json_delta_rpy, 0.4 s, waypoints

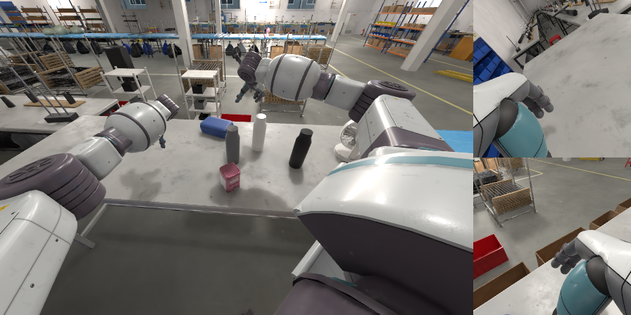R 707 -655 1198, 53 4 -85, -14 -98 -13, 104, tips 21 -4 153, 30 120 155, 6 120 155. L 866 -133 1053, 8 12 -99, -64 -75 -14, 96, tips 22 0 153, 30 -116 155, 6 -116 154. Head -40 43. Camera 92 -54 1553, 56 -47 -68, -65 -76 0

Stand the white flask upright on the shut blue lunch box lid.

{"right": {"position": {"x": -145.9, "y": 6.5, "z": 22.4}, "rotation": {"roll": -6.9, "pitch": 1.3, "yaw": -0.2}, "thumb": {"thumb_x": 0.2, "thumb_y": 0.0, "thumb_z": 0.0}, "middle": {"middle_x": 0.0, "middle_y": -0.1, "middle_z": 0.0}}, "left": {"position": {"x": -0.3, "y": 0.1, "z": 0.3}, "rotation": {"roll": 0.0, "pitch": -0.1, "yaw": 0.0}, "thumb": {"thumb_x": 0.1, "thumb_y": -0.2, "thumb_z": 0.0}, "index": {"index_x": -0.1, "index_y": 0.3, "index_z": -0.1}, "middle": {"middle_x": 0.1, "middle_y": -0.2, "middle_z": 0.0}}}
